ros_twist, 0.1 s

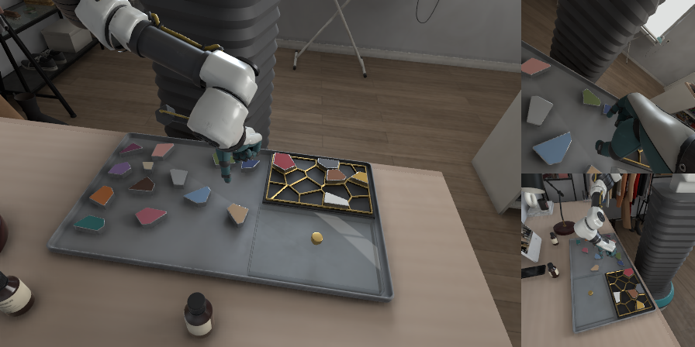R 254 -436 70, 0 0 -100, -13 99 0, 31, tips 15 15 124, 15 78 125, 7 44 74, -10 40 66, -21 39 59. Base. Camera 488 -883 544, -25 67 -70, 92 40 5

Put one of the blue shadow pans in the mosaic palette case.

twist: {linear: {x: -0.065, y: -0.111, z: 0.001}, angular: {x: 0.03, y: 0.04, z: 1.02}}
gripper: {position: 0.031}
thumb: {thumb_x: 0.000, thumb_y: 0.000, thumb_z: 0.000}
index: {index_x: 0.000, index_y: 0.000, index_z: 0.000}
middle: {middle_x: 0.000, middle_y: 0.000, middle_z: 0.000}
ring: {ring_x: 0.000, ring_y: 0.000, ring_z: 0.000}
little: {little_x: 0.000, little_y: 0.000, little_z: 0.000}
cmd_vel: {linear: {x: 0.000, y: 0.000}, angular: {z: 0.00}}
